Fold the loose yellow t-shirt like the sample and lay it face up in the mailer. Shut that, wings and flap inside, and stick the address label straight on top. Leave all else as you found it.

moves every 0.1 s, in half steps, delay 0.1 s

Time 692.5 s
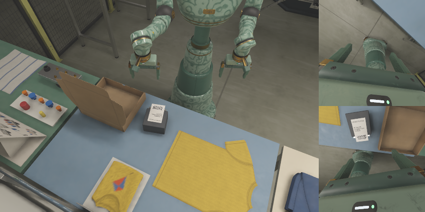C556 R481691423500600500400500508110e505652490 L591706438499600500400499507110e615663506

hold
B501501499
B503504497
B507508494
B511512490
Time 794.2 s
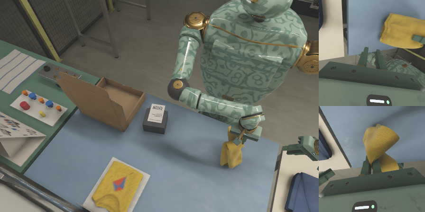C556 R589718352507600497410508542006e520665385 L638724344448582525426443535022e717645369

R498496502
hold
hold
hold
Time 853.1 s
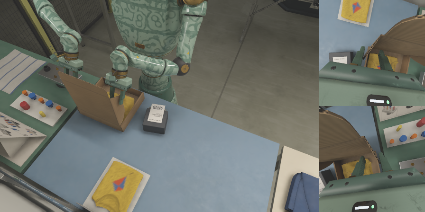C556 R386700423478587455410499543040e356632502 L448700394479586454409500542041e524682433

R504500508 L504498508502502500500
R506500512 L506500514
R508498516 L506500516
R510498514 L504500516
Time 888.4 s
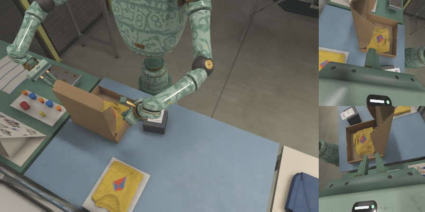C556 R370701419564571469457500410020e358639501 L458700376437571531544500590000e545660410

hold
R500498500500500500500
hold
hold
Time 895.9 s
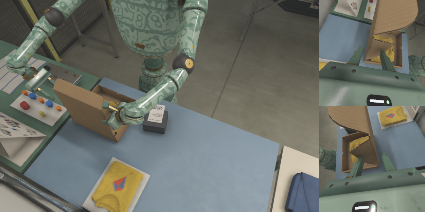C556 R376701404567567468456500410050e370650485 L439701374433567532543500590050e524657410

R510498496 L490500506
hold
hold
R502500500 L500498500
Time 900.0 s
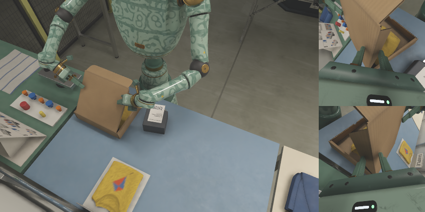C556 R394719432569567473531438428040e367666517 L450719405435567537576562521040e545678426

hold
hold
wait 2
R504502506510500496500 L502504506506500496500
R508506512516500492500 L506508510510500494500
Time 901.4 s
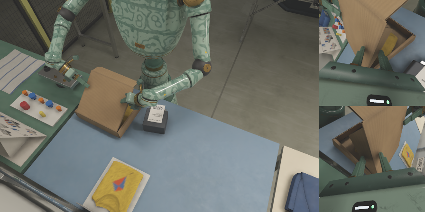C556 R398727438567568471538434435040e369669524 L453727411435568534574566510040e550682432

R508520514486496508500 L506522512486504504500
R508522512486496508500 L506522512486504506500
R508524512486496508500 L504522512486504506500
R508522510488496508500 L504522510486504504500
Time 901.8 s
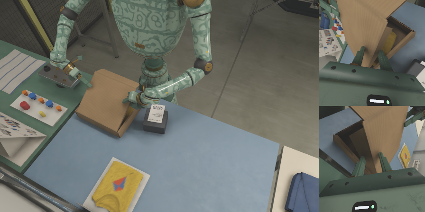C556 R399731441564569467544431442040e370671528 L454731413433569529572569502040e552684436

R508518508490496506500 L504518508488504504500
R506514506492498504500 L502514506492502502500
hold
hold
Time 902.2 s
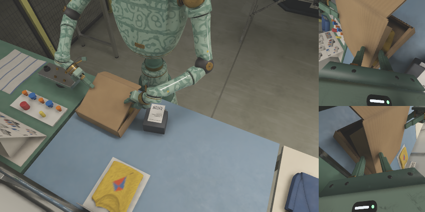C556 R400735443562569463548429449040e372673531 L455735415432569525570571494040e553686439

R500500500
hold
L500500500500500500515
L502498500500498500500
R498500502 L504494498502496500500
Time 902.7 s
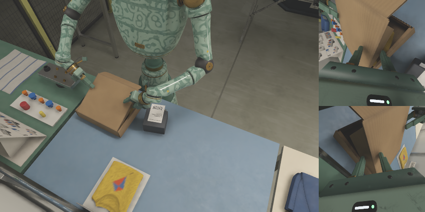C556 R400735443562569463548429449040e372673531 L455735415432569524570571494055e553686439

R498502502 L506490496502492498500
R496502502 L508488496504490498500
R496502502 L510486500504488496500
R496500502 L510482502504486496500
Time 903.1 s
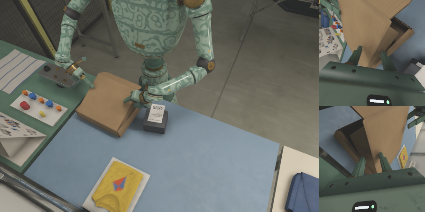C556 R399735443562569462548429449040e372673531 L457732414432570521572570501055e556685439

R498500502 L508482504506486496500
L506482504506482496500
L504480510508476494500
L504480518510472492500
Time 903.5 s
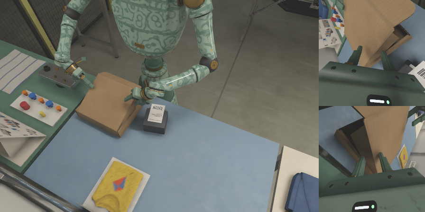C556 R399735443562569462548429449040e372673532 L458728415432572515573567515055e560685441

L504480528510470490500
L502480534512468490500
L502482538512468492500
L500484540512468492500
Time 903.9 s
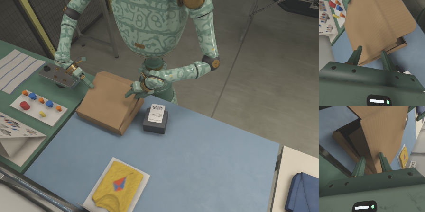C556 R399735443562569463549429449040e372672532 L459725421434575507572560534055e562686444

L498490540512468492500
L496496538510470492500
L494500540510470492500
L490502544512470492500
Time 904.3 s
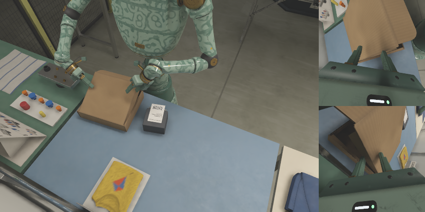C556 R399735443562569463549429449040e372672532 L459723429439579498566552554056e561689452

L488502546512470492500
L488502542510470492500
L488502536510470494500
L490504530510472494500
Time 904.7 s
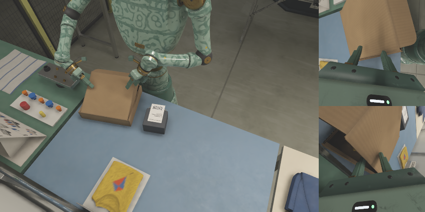C556 R399735443562569463549429449040e372672532 L457723437445583491555543572055e556694462

L492506522508476494500
L492508514506482494500
L490512506504488496500
L492514504504494498500
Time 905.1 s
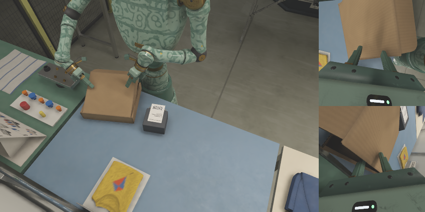C556 R399735443562569463549429449040e372672532 L456724441451586488544537582055e550696470

L494516502502496500500
L494516498502496500500
L496514498
L496508498500498500500
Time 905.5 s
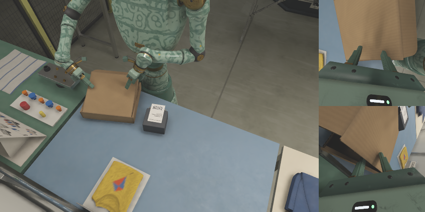C556 R399735443562569463549429449040e372673532 L455728441452587488541534584055e548696471

L498506498
hold
hold
hold
R496500500 L498500500
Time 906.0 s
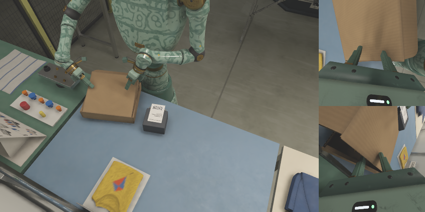C556 R399735443562569463549429449040e372673532 L454728441452587488541534585055e548696471

R490498500
R482498500 L496500500
R478496502 L494500500
R476496502 L492500500
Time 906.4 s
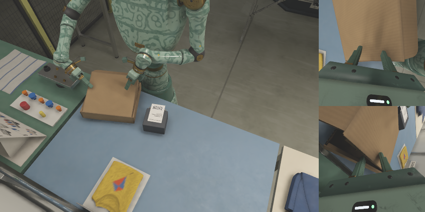C556 R396735443562569463549429449040e371672531 L454728441452587488541534585055e547696471

R476494504
R480492504 L498500502
R482490504
R486486506502506502500
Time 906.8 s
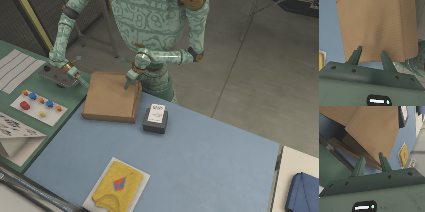C556 R392734444562569463548429449040e370671531 L453728441452587487541535585055e546696471

R490480508506512502500 L500500500
R496470510508514502500e480470522
R498464510508514502500e476464524
R498460512506516502500
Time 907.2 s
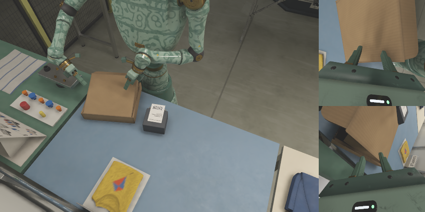C556 R390730445558571461546431443040e368667535 L453728441452587488541535584055e546696471

R500460516508516502500 L500500500
R504464516508516502500
R510474516510518502500
R522480516512522504500
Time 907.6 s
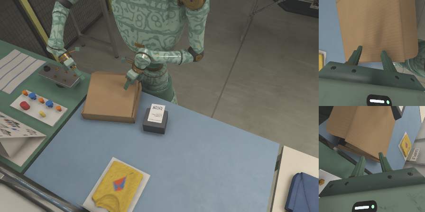C556 R390721448552574458539436435040e363659541 L453728441452587487541535585055e546696471

R538482516514526504500
R558484516514528504500
R572486518514528504500
R578488518514530504500
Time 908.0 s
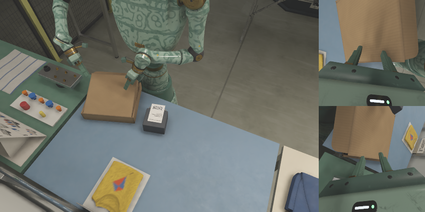C556 R400717452540581456526444421040e361655544 L453728441452587487541535585055e546696471

R580490518514530504500
R572494518514530504500e530550492
R562498516514528504500
R554502516510522504500
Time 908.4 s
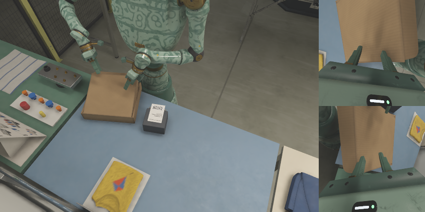C556 R416715456528586457509453412040e367664543 L453728441452587488541535585055e546696471

R548508518508518502500
R544516518508516502500
R538522516508514502500
R532524516506512502500
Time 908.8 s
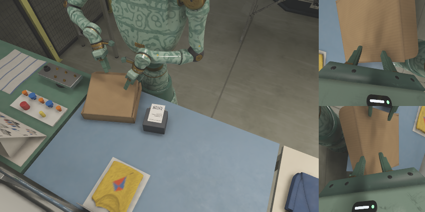C556 R426718460521589459497459409040e374673542 L453728441452587487541535585055e546696471

R528524514506510502500
R520520510504508502500
R512516508502506500500
hold
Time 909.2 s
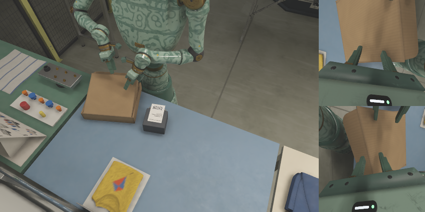C556 R431723462517590461491462408040e379677542 L453728441452587487541535585055e546696471

R502502502
hold
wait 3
R500504502500500502515
R500506504
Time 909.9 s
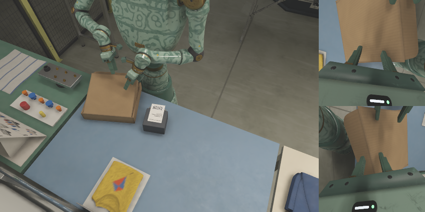C556 R431724463517590461490462408040e379677543 L453728441452587487541535585055e546696471

R502510506
R502512508502500500500
R500514506
R500514504
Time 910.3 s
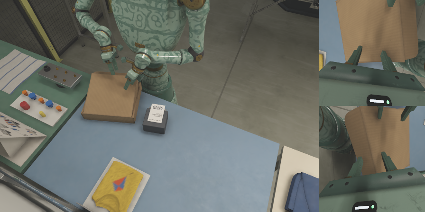C556 R431726464516591462491463408055e380677544 L453728441452587487541535585055e546696471

R500514504
R502514504
R500514502
R500514500
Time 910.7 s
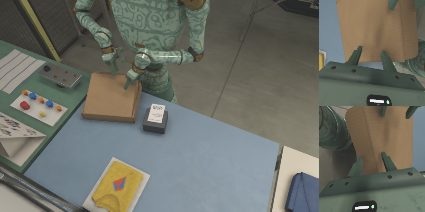C556 R431729465516591462491463408055e380677544 L453728441452587487541535585055e546696471

R500512500
R500510498
R500508492
R500504488
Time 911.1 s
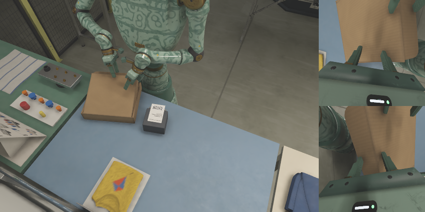C556 R431732464516591462491463408055e381678544 L453728441452587487541535585055e546696471

R500502488 L500500500
R498502490
hold
hold
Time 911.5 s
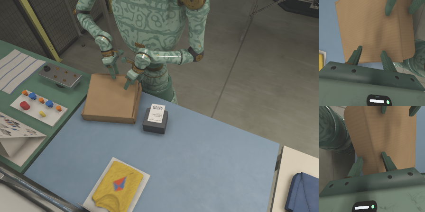C556 R431733462516591462491463408055e381679543 L453728441452587487541535584055e546696471

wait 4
R500500498
hold
hold
hold
L500494500
L500490500
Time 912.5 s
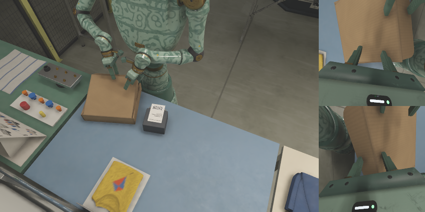C556 R431733462516591462491463408055e381679542 L453728441452587487541535584055e546696471

L500484498498504498500
L500478496496506498500
L498476494496506498500
L496478494496506498500
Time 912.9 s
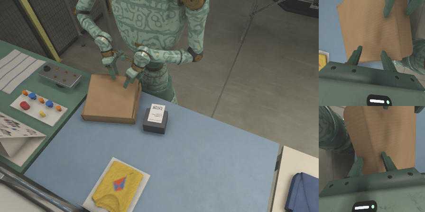C556 R431733462516591462491463408055e381679542 L453725440453587487543536583055e545696470

L496484492494508496500e484502496
L496490490494512494500
L492496482490518492500
L486500474486524490500
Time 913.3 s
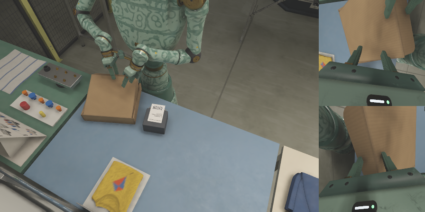C556 R431733462516591462491463408055e381679542 L451722438455588487553538576055e541696467

L482504464484526490500
L478504456484528490500
L474504452484528490500
L470506448484526488500
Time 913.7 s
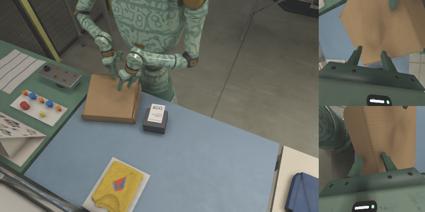C556 R431733462516591462491463408055e381679542 L447723429459590484570542558055e536694456

L468506446484526488500
L466506444484528490500
L468506444484528490500
L470506448482526490500
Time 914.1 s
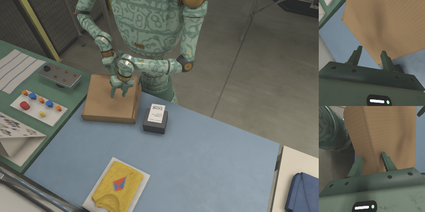C556 R431733462516591462491463408055e381679542 L440724418463591482582541540055e530691447

L472506454484526492500
L474508458484526492500
L476510462486524490500
L478512464486524490500
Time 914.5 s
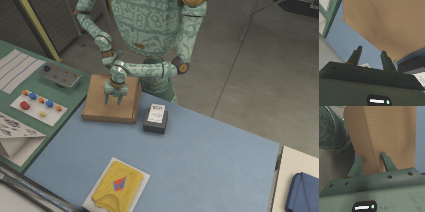C556 R431733462516591462491463408055e381679542 L434727407467592477592537516055e522684436

L476514464486524492500
L476516466486524492500
L476518468486524492500
L478520468484524492500
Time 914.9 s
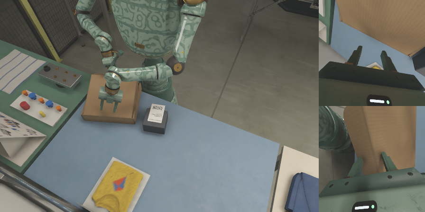C556 R431733462516591462491463408055e381679542 L429730399469591473595531495055e516679432

L478522468484524492500
L478522468486524492500
L480520474488520492500
L484518478488518494500
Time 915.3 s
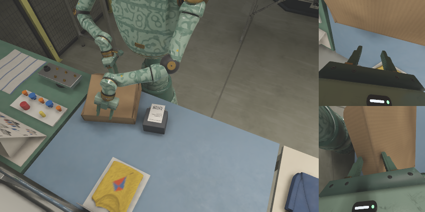C556 R431733462516591462491463408055e381679542 L424735393470590469594524478055e511675430

L488514484490514494500
L492510488494510496500
hold
hold
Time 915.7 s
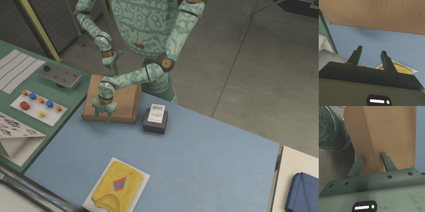C556 R431733462516591462491463408055e381679542 L422738390470589467593519467055e506672429

hold
hold
hold
L500506500500500500540
R502500500500502500500 L498510500500500500540
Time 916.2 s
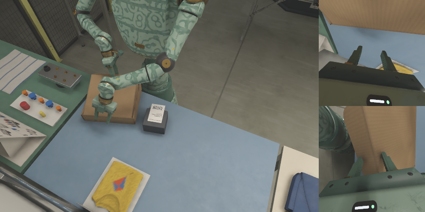C556 R431733462516591462491463408055e381679542 L422738390470589467593519468069e506672430

R502500498 L498514500500500500531
R504498498500502500500 L498520498
R504498496500502500500 L498524498
R504498496 L496526498
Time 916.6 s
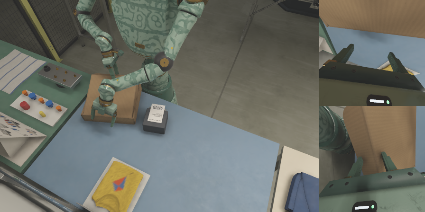C556 R431732462516591462489463408055e382679542 L421742390470589467593519468100e504672430

R504498494498504500500 L496528498
R504498494 L496526498
R504498494500504498500 L498522498
R506498494 L498520498
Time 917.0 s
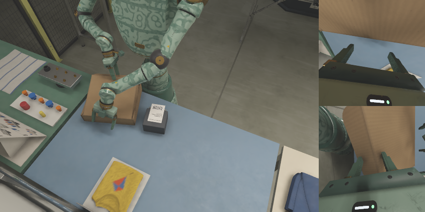C556 R432732460515591461487463408055e383681541 L420748389470589467593519468100e498670433

R506498494500502500500 L498516498
R504500494500502500500 L500510498
R504500492500504500500 L500506500
R506498492
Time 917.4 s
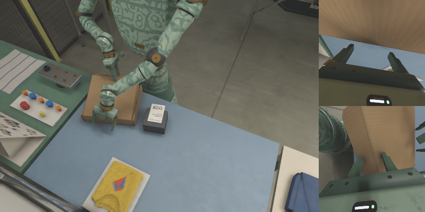C556 R433732459515591461485463408055e384682540 L420751388470589467593519468100e495669435

R508498492498504500500
R508498492498504500500
R506500490500504500500
R506500488500504500500
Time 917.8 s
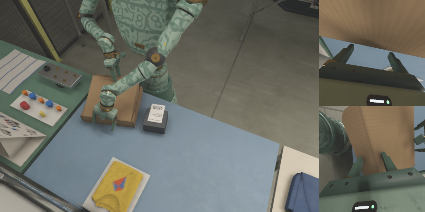C556 R434732457514591460483462409055e386683539 L420751389470589467593519468100e495669435

R508500488500504500500
R508500490500504500500 L500500500
R508498490500504500500
R506498488500504500500
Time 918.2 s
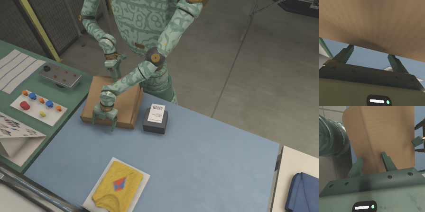C556 R436732455512591460479463410055e389686537 L420751388470589467593519468100e494669435

R504500490500504500500
R502500490500504500500
R502500490
R500500492498502500500
